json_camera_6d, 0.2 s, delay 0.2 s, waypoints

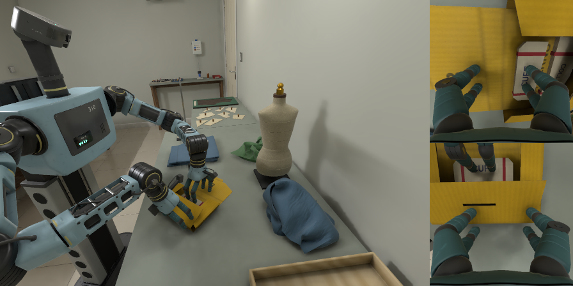R -129 247 671, 26 71 66, 78 24 -57, 80, tips 18 -48 131, 19 48 131, -19 48 131, -19 -48 131. L -64 206 808, 1 92 39, -61 32 -72, 73, tips 18 47 131, 19 -42 131, -19 -43 131, -19 46 131. Base. Camera 564, -6 -89 -45
{"right": {"position": [-0.129, 0.247, 0.671], "rotation": [0.561, -0.665, 0.493, 0.785, 0.237, -0.572], "gripper": 0.080, "thumb": [0.018, -0.048, 0.131], "index": [0.019, 0.048, 0.131], "middle": [-0.019, 0.048, 0.131], "ring": [-0.019, -0.048, 0.131]}, "left": {"position": [-0.064, 0.206, 0.808], "rotation": [0.791, 0.229, -0.568, -0.612, 0.317, -0.724], "gripper": 0.073, "thumb": [0.018, 0.047, 0.131], "index": [0.019, -0.042, 0.131], "middle": [-0.019, -0.043, 0.131], "ring": [-0.019, 0.046, 0.131]}, "base": [0.000, 0.000, 0.000]}

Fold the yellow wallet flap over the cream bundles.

{"right": {"position": [-0.120, 0.255, 0.686], "rotation": [0.525, -0.740, 0.421, 0.786, 0.232, -0.573], "gripper": 0.080, "thumb": [0.019, -0.048, 0.131], "index": [0.019, 0.048, 0.130], "middle": [-0.019, 0.048, 0.131], "ring": [-0.019, -0.049, 0.131]}, "left": {"position": [-0.064, 0.214, 0.813], "rotation": [0.792, 0.232, -0.565, -0.610, 0.328, -0.721], "gripper": 0.077, "thumb": [0.018, 0.047, 0.131], "index": [0.019, -0.047, 0.131], "middle": [-0.019, -0.047, 0.131], "ring": [-0.019, 0.046, 0.132]}, "base": [0.000, 0.000, 0.000]}
